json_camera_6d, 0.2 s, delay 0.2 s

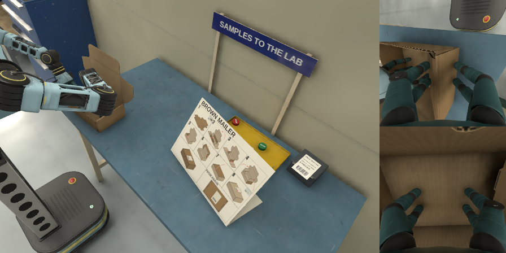R -473 -78 1313, -6 68 73, -75 -52 41, 80, tips 19 -48 131, 19 48 131, -19 48 131, -19 -48 131. L -598 -151 1322, 37 84 39, -68 -5 74, 42, tips 19 28 131, 19 -31 131, -19 -31 131, -19 28 131. Base. Camera 956, 6 -68 -73
{"right": {"position": [-0.473, -0.078, 1.313], "rotation": [-0.660, 0.525, -0.538, -0.749, -0.517, 0.414], "gripper": 0.080, "thumb": [0.019, -0.048, 0.131], "index": [0.019, 0.048, 0.131], "middle": [-0.019, 0.048, 0.131], "ring": [-0.019, -0.048, 0.131]}, "left": {"position": [-0.598, -0.151, 1.322], "rotation": [-0.639, 0.536, -0.552, -0.676, -0.048, 0.736], "gripper": 0.042, "thumb": [0.019, 0.028, 0.131], "index": [0.019, -0.031, 0.131], "middle": [-0.019, -0.031, 0.131], "ring": [-0.019, 0.028, 0.131]}, "base": [0.000, 0.000, 0.000]}

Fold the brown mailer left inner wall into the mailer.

{"right": {"position": [-0.473, -0.070, 1.321], "rotation": [-0.661, 0.524, -0.537, -0.749, -0.514, 0.419], "gripper": 0.082, "thumb": [0.019, -0.046, 0.132], "index": [0.019, 0.052, 0.132], "middle": [-0.019, 0.045, 0.131], "ring": [-0.019, -0.047, 0.131]}, "left": {"position": [-0.600, -0.146, 1.334], "rotation": [-0.626, 0.612, -0.483, -0.748, -0.297, 0.593], "gripper": 0.001, "thumb": [0.019, 0.004, 0.123], "index": [0.019, 0.004, 0.118], "middle": [-0.019, 0.004, 0.118], "ring": [-0.019, -0.007, 0.117]}, "base": [0.000, 0.000, 0.000]}
